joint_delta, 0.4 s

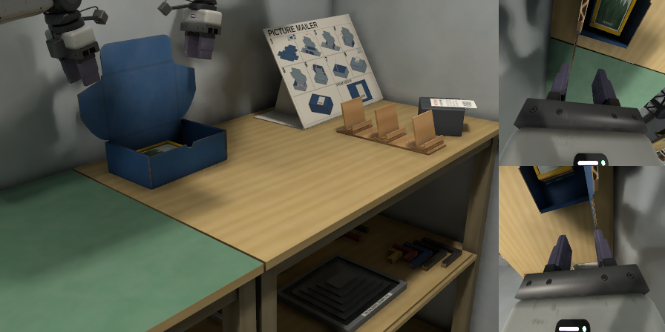R joints 77 52 -121 108 76 -44 -32, 406 -252 237, -4 22 -97, 100 2 -3, 40. L joints 34 31 -69 110 46 -83 -12, 385 70 236, 2 -20 -98, -99 -17 1, 40. Torso joints 670. Base. Camera -703 603 488, 68 -63 -37, -68 -73 -2

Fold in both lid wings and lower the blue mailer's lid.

R504476507466518496443500 L517496496478518510447500 B500500500
